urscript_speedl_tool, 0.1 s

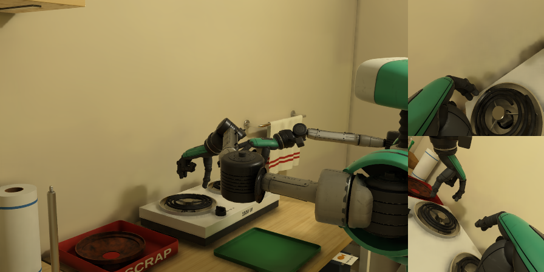R 149 380 1477, -51 86 -6, -85 -52 -9, 96, tips 15 -12 123, 24 104 125, 6 106 125, -10 41 66, -22 39 59. L -28 388 1342, -16 98 11, 79 20 -58, 72, tips 15 -4 124, 24 -92 125, 6 -91 125, -10 -41 63, -22 -40 57. Base. Camera 556, 0 18 98, 100 -1 0

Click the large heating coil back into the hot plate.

speedl(in_tool([0.000, 0.000, 0.000, 0.00, 0.00, 0.00]), a=5) # right
rq_move(0) # right
set_thumb([0.000, 0.000, 0.000]) # right
set_index([0.000, 0.000, 0.000]) # right
set_middle([0.000, 0.000, 0.000]) # right
set_ring([0.000, 0.000, 0.000]) # right
set_little([0.000, 0.000, 0.000]) # right
speedl(in_tool([-0.059, 0.128, -0.142, 0.61, 0.01, 0.04]), a=5) # left
rq_move(0) # left
set_thumb([-0.002, 0.038, -0.005]) # left
set_index([-0.001, -0.024, -0.004]) # left
set_middle([0.002, -0.028, 0.000]) # left
set_ring([0.001, -0.001, 0.014]) # left
set_little([-0.001, 0.000, 0.011]) # left
set_base([0.000, 0.000, 0.00])
